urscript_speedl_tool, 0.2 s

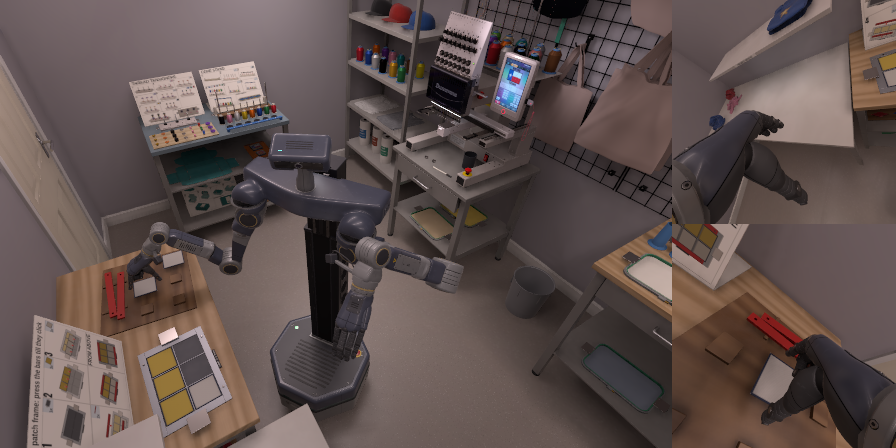R -759 1148 977, -2 100 -1, -89 -2 -45, 65, tips 15 -8 124, 15 100 125, 6 43 74, -10 40 66, -21 39 59. L 28 860 555, 0 100 0, 43 0 90, 96, tips 15 12 123, 21 -106 124, 4 -106 125, -12 -107 122, -28 -104 102. Base. Camera 1203, 0 65 76, 100 0 0

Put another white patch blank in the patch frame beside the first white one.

speedl(in_tool([-0.136, 0.030, 0.015, 0.00, 0.04, 0.02]), a=5) # right
rq_move(83) # right
set_thumb([0.000, 0.000, 0.000]) # right
set_index([0.000, 0.000, 0.000]) # right
set_middle([0.000, 0.000, 0.000]) # right
set_ring([0.000, 0.000, 0.000]) # right
set_little([0.000, 0.000, 0.000]) # right
speedl(in_tool([0.002, 0.000, -0.001, 0.00, 0.00, 0.00]), a=5) # left
rq_move(0) # left
set_thumb([0.000, 0.000, 0.000]) # left
set_index([0.000, 0.000, 0.000]) # left
set_middle([0.000, 0.000, 0.000]) # left
set_ring([0.000, 0.000, 0.000]) # left
set_little([0.000, 0.000, 0.000]) # left
set_base([0.000, 0.000, 0.00])
